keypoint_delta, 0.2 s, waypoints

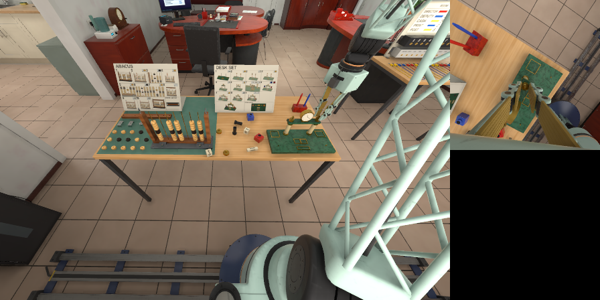R 515 516 650, 0 100 0, 39 0 -92, 22. Base. Camera 1447, 0 79 62, 100 0 0

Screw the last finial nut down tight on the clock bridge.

R500500500488500491513500508 B500500500
